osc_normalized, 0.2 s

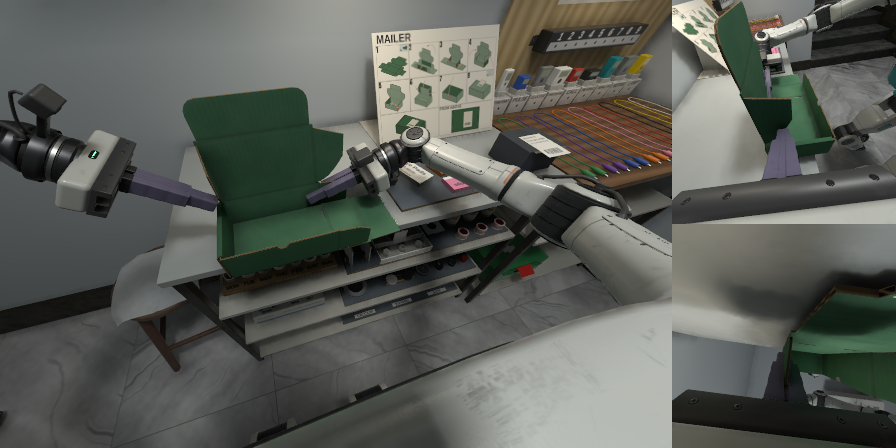R 546 -96 39, 1 94 -34, -100 1 0, 3. L 504 98 115, -1 -77 -64, -100 2 0, 0. Base. Head -18 49. Camera 144 -24 407, 62 -20 -76, -31 -95 0

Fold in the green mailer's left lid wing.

[0.000, 0.000, 0.000, 0.000, 0.000, 0.000, 0.99, 0.045, -0.138, -0.002, 0.000, 0.000, 0.000, 1.00, 0.000, 0.000, 0.000, 0.000, 0.000]
